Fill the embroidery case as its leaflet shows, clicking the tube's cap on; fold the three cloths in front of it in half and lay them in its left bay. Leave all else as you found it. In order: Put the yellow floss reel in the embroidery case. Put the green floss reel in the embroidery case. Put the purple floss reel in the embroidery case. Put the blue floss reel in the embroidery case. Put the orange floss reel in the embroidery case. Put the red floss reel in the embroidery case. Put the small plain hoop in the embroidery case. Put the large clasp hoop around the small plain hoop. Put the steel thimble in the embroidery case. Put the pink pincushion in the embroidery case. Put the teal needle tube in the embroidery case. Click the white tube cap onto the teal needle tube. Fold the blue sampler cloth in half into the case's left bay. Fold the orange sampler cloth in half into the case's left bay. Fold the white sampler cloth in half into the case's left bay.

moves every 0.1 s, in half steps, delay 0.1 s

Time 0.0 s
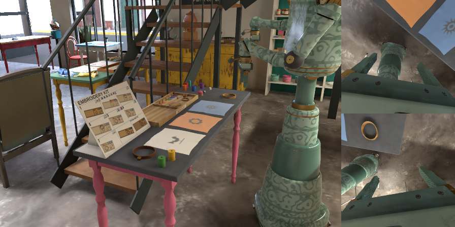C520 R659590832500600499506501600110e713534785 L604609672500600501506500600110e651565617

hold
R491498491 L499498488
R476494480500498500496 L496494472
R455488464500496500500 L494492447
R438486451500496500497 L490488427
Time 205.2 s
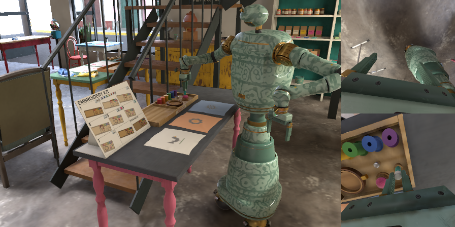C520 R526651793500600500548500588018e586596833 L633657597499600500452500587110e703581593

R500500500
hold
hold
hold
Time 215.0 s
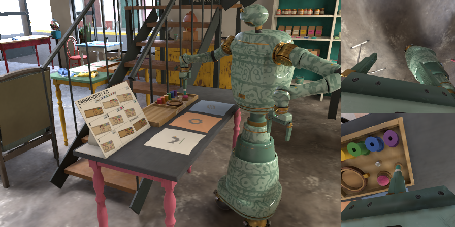C520 R526648793500600500548500588000e585594833 L634657597499600500451499587110e703581593

R502498500
R502494498500500500533
R502494498
R500496500
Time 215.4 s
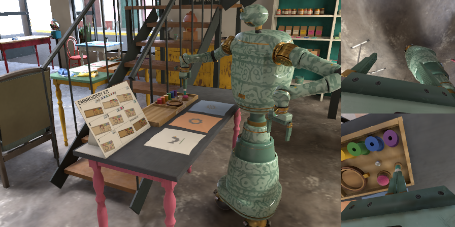C520 R526648793500600500548500588015e586594833 L633657597500600500452500587110e703581593

hold
R500500502
R500510500
R502518500
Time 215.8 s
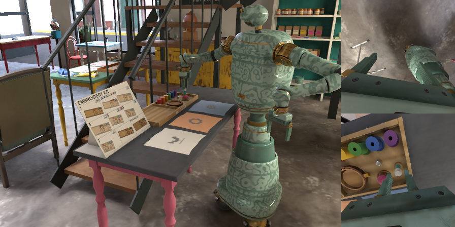C520 R526648793500600500548500588033e586594833 L633657597499600500452500587110e703581593

R500520500
R500516500
R500510500
hold
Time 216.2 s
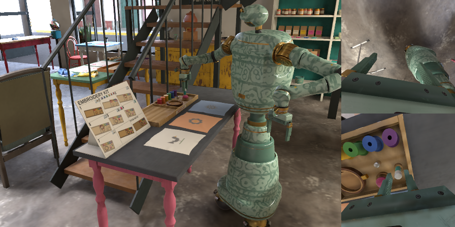C520 R526651793500600500547500588033e586595833 L633657597499600500452500587110e703581593

R502502500
hold
hold
hold
R500500500500500500497
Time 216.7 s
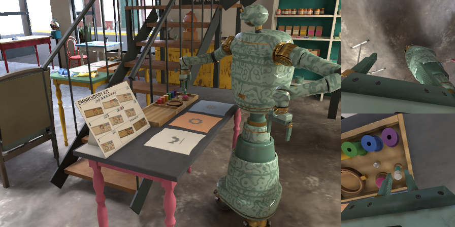C520 R526652793500600500548500588033e586596833 L633657597499600500452500587110e703581593

hold
R500498500500500500497
hold
R500500500500500500497
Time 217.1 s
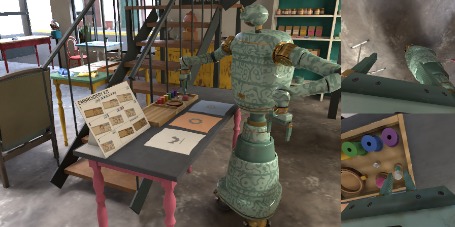C520 R526652793500600500548500588028e586596833 L633657597499600500452500587110e703581593

hold
R500500502500500500497
hold
R500500500500500500497
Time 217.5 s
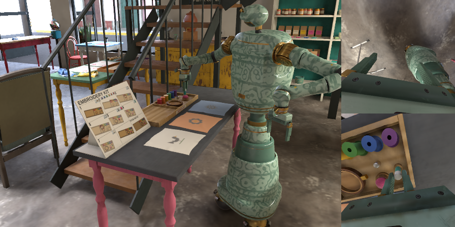C520 R526652793500600500548500588022e586596833 L633657597499600500452500587110e703581593

hold
R500500500500500500497
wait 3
R500496500
R500494500
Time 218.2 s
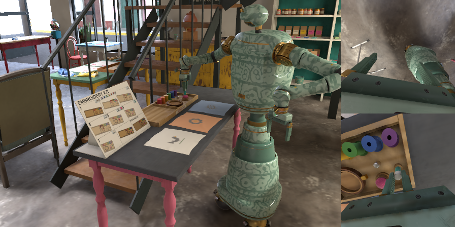C520 R526652793500600500548500588019e586596833 L633657597499600500452500587110e703581593

R500494500
R502494500
R502494500
R500496500
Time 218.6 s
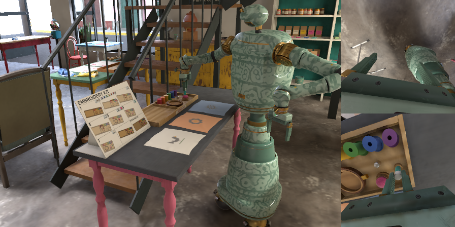C520 R526651793500600500548500588019e586595833 L633657597500600500452500587110e703581593

hold
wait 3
R500502500
R500504500
R500506500
